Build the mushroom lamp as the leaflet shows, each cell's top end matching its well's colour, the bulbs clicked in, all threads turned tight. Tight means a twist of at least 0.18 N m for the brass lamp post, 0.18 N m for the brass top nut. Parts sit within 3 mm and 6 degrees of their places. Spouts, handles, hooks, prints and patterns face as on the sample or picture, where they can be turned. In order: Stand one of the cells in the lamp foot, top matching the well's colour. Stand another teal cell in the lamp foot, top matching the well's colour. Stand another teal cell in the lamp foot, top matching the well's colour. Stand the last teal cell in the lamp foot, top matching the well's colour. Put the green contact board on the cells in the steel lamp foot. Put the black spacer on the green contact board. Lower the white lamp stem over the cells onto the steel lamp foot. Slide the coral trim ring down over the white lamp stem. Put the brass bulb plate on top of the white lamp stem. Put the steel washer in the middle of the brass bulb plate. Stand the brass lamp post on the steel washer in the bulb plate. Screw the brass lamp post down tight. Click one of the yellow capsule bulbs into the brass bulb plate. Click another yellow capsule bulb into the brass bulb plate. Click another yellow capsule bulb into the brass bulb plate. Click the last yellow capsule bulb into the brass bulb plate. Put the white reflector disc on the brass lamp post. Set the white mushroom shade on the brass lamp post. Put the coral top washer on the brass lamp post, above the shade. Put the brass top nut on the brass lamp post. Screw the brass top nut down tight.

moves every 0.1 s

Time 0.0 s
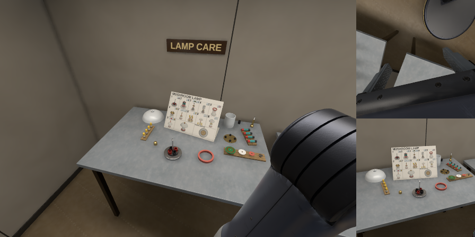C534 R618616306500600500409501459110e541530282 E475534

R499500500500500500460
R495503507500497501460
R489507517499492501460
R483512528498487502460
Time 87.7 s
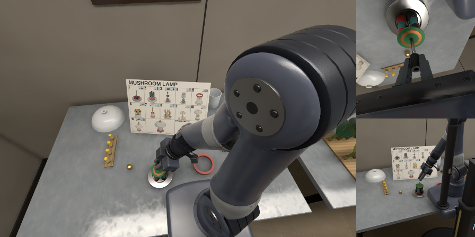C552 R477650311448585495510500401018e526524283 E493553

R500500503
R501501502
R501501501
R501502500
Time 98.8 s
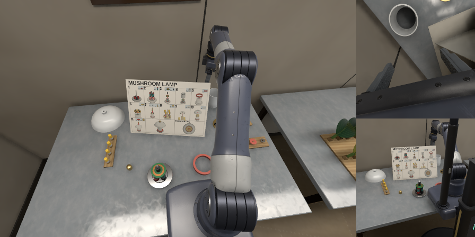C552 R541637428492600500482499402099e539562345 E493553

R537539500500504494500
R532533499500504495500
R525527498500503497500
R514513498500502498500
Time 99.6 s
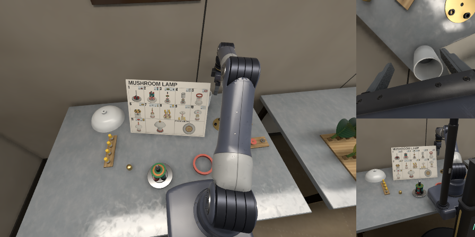C552 R556653428500600500476500403099e544568348 E493553

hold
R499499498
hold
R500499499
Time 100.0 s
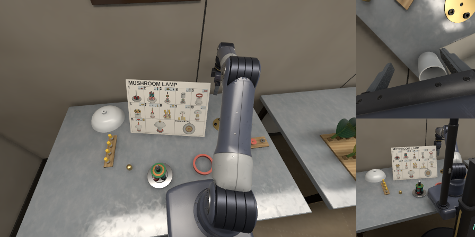C552 R556653428500600500476500403099e544568348 E493553

hold
hold
R488499498
R475499497
R462499497
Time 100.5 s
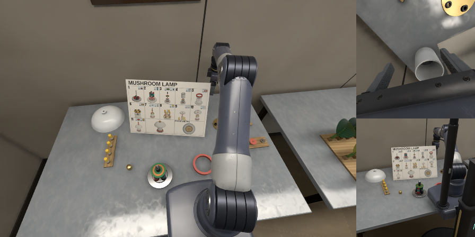C552 R549653427500600500476500403099e541567348 E493553

R457499496
R460499496
R471499497
R485499498
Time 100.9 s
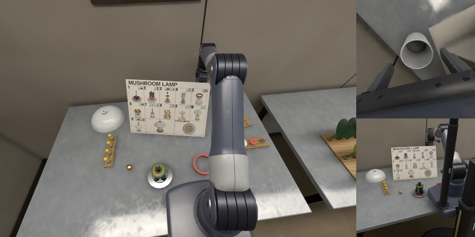C552 R534653426500600500476500403099e534565347 E493553

R495499499
hold
hold
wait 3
R501500499
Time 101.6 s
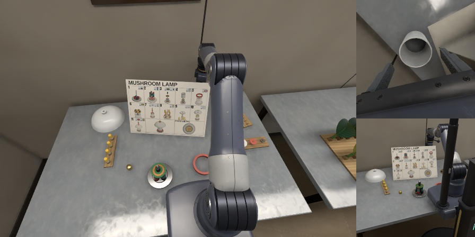C552 R534653426500600500476500403099e533565347 E493553

hold
hold
hold
R500509499
R500520499501499500500
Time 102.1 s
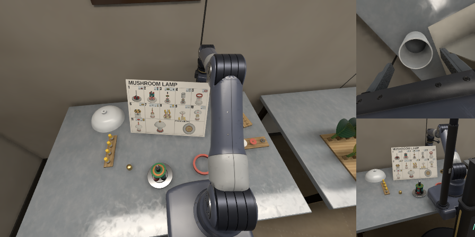C552 R534656426500600500476500403099e533565347 E493553

R500527499
R500528499
R500522499
R500514499
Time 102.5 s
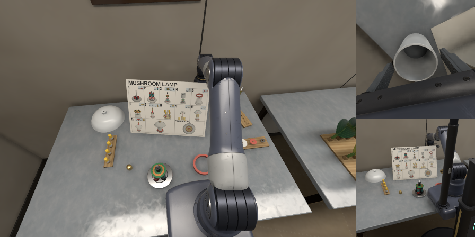C552 R534666426500600500477500403099e533570350 E493553

R500506499
hold
hold
R501499499
R501499499500500500460
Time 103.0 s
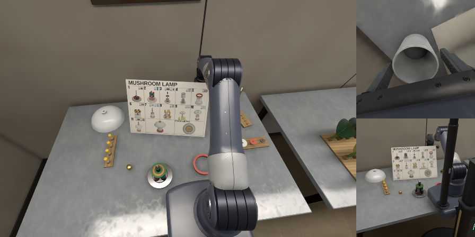C552 R534668426500600500477500403098e533571350 E493553

R501499499500500500460
R500499499500500500460
R500499499500500500460
R500499499500500500490
R500499500500500500490
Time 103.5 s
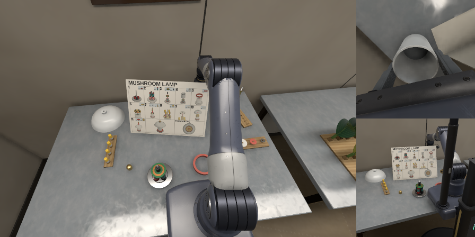C552 R534668426500600500477500403080e533571350 E493553

R500499500500500500490
hold
R501498499
R502490499
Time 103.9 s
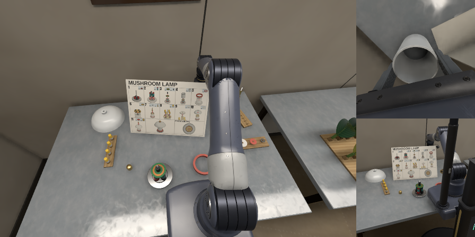C552 R534667426500600500477500403080e533571350 E493553

R504480499
R512468497498501501500
R521459495495501501500
R528456492493500501500
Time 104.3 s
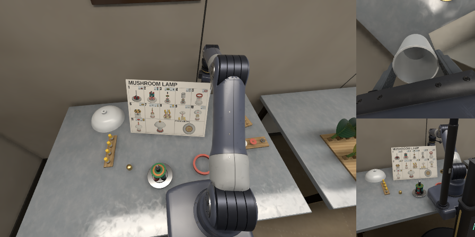C552 R540653425499600495476495403080e536566348 E493553

R531460486493500501500
R531463476494499501500
R528466467495499500500
R521473458497499499500
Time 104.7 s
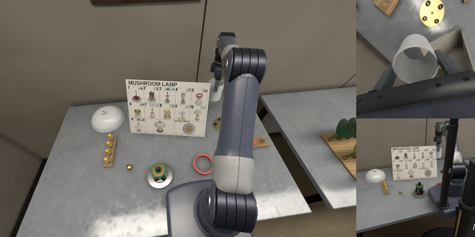C552 R552638414498599488477488403080e542558342 E493553

R514479453498498499500
R508483448499498499500
R502488448500498499500
R496492448501498498500
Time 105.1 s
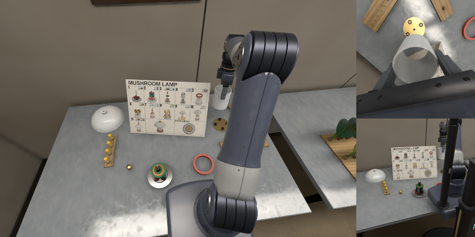C552 R555632393500599487480488403080e542542325 E493553

R491495448502498498500
R485497448502498499500
R480498450502499499500
R474500453502499499500
